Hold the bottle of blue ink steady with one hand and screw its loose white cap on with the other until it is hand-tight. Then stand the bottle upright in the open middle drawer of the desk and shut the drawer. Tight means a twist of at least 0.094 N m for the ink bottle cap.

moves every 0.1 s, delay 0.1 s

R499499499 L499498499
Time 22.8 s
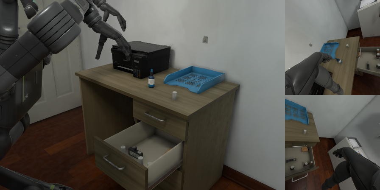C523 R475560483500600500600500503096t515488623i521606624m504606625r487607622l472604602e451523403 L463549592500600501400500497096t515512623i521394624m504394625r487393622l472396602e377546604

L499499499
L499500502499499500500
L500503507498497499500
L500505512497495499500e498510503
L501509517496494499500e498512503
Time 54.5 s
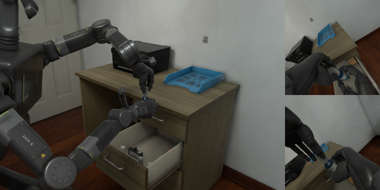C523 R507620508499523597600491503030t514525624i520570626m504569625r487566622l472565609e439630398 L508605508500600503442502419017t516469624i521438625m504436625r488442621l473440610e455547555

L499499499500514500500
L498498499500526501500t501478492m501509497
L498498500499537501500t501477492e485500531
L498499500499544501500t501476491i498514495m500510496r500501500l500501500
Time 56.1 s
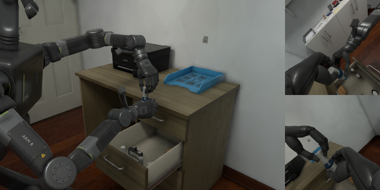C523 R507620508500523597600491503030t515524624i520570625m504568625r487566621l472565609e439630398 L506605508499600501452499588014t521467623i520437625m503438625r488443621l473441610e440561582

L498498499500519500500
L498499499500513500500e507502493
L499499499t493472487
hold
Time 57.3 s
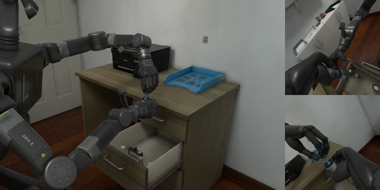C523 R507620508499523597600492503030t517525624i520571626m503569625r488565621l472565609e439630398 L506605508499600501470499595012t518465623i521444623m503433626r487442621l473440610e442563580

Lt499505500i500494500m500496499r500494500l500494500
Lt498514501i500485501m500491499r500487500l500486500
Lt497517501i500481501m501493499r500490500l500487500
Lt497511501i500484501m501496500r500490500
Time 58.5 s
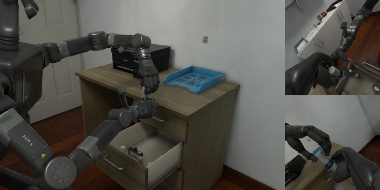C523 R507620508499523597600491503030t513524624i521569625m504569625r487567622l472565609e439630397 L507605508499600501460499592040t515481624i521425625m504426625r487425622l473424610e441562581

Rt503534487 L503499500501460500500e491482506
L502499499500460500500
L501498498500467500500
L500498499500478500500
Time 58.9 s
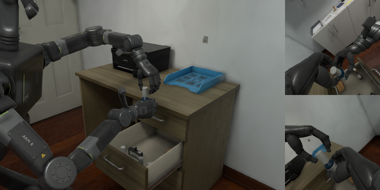C523 R507620508499523597600491503030t514524624i521569625m504569625r487567622l472565609e439630397 L508605509499600500421499561040t515481624i521426625m504426625r487425622l473424610e439556583

L499499499500490500500
L499499499
hold
hold
L496500498502500496500t500496500i500504500m500504500r500504500l500502500
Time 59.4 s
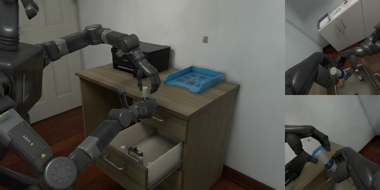C523 R507620508499523597600491503030t514524624i521569625m504569625r487567622l472565609e439630397 L508605508499600500416499554040t515481624i521426625m504426625r487425622l473424610e439555583

L493501497504500493500t500495500i500505500m500505500r500505500l500503500
L493501497t500495500i500505500m500505500r500505500
Rt504534487 Lt500495500i500505500m500505500r500505500l500503500
Lt500496500i500505500m500505500r500505500l500503500
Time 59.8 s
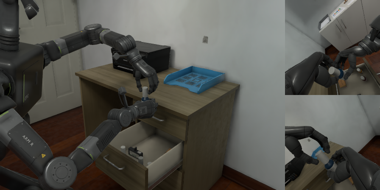C523 R507620508499523597600491503030t514524624i521569625m504569625r487567622l472565609e439630397 L506605508505600503416502554030t515476624i521431625m504431625r487430622l473426610e438554583

Lt500496500i500505500m500505500r500505500l500504500
Lt500495500i500505500m500505500r500505500l500505500
Lt500495500i500505500m500505500r500505500l500505500
Lt500500499i500501500m500505500r500505500l500506500
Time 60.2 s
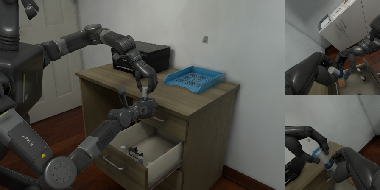C523 R507620508499523597600491503030t515524624i521570625m504569625r487566622l472565609e439630397 L507606508505600503416502554020t515472625i521436626m504437625r487437622l472432610e438554583

Lt500493498i500504499m500501499r500505500l500508500
Lt502479493i499510496m500504497
Lt503467487i499516494m500507496
Lt504466485i499518493m500509496
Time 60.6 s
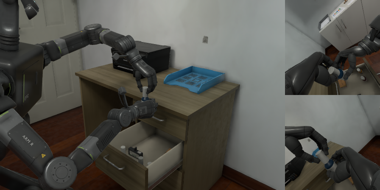C523 R507620508499523597600491503030t515524624i521570625m504569625r487566622l472565609e439630398 L507606508505600503416502554017t515470624i521437625m504438625r487442622l472440610e438554583

L499499499501504499500t504468486i499519493m501510496
L499499499501510500500e500500500
L499499499501516500500
L499498499501519501500t502469486i500520492
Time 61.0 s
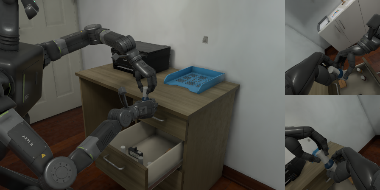C523 R507620508499523597600491503030t515524624i521570625m504569625r488566622l472565609e439630397 L507606508505600504421502561016t517468624i520436626m504438625r487442622l472440610e438555584

L499499499501520501500
L499499499500519501500
L499499499500517501500t499471487
L498498499500514500500
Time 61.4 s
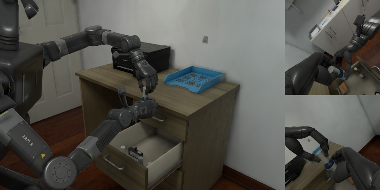C523 R507620508500523597600491503030t515524624i521569625m504569625r488566622l472565609e439630398 L507606508505600503439500579014t520467623i523437625m504438625r487442622l472440610e438558584

L498498499501511500500t496471488i497521492
L498499499501508500500
L499499499501505501500t494472488e503500497
hold
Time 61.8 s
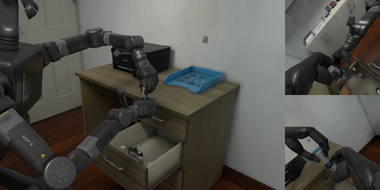C523 R507620508500523597600491502030t516524624i521569625m504568625r488565621l472565609e439630398 L506606508505600504450499586014t521466624i521436626m503438625r487442622l472440610e439559583

L499499499500501500500t493472487
hold
Lt492472487
Rt501527491i499486496m501492498 Lt491474489i499520493
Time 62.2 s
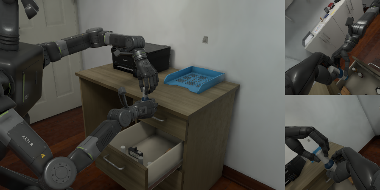C523 R507620508500523597600491502030t516524624i521569625m504568625r488565621l472565609e439630398 L507606508505600503451499587014t521466623i521436626m503438625r487442622l472440610e439559583

Rt500509498i500495499m500497499r500499500 Lt489478490i499518493m501509496
Rt500499500i500501500m500501500r500501500l500501500 Lt489480492i499517494
Rt500499500r500502500l500502500 Lt488482492i499516494m501508496
Rt499500499i500502500m500503500r500502500l500503500 Lt493482493i499514495
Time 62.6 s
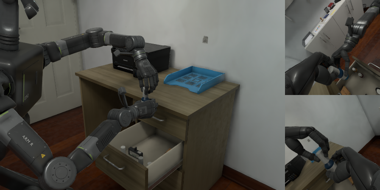C523 R507620508500523597600491503033t516521625i521570625m504569625r487566622l472565609e439630398 L506606508505600503451499587015t513468624i522438625m503436625r487442622l472440610e439559583

Rt499499499i500502500m500503500r500503500l500503500 Lt500485495i499508497m502510496
Rt499495499i500505500m500506500r500507500l500507500 Lt505486496i499505498
Rt499489500i500511500m500511501r500512500l500515500 Lt507486496
Rt500487501i500515500m500515501r500516500l500519500 Lm500510496
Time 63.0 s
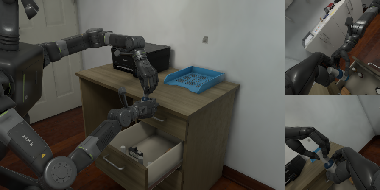C523 R507620508499523597600491503042t515518624i521575625m504574625r487572622l472571609e439630398 L506606508505600503451499587016t508469623i522440624m505435626r487442622l472440610e439559583

Rt500486501i500516500m500517500r500518500l500518498
Rt500488500i500513500m500514500r500515500l501513497 Lt504485496m500509497
Ri500506500m500507500
Rr500504500 Lt504485496i499507498
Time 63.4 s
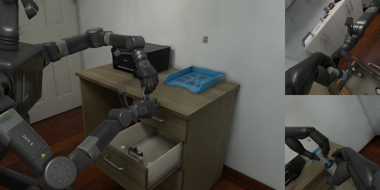C523 R507620508499523597600491503077t515501624i521594626m504594626r487592622l472594607e439630397 L506606508505600503451499587016t511469624i522439624m504436625r487442622l472440610e439559583

L499498499t504488497i499505499m501507497
hold
Li499506498
Lt501488497i499507498
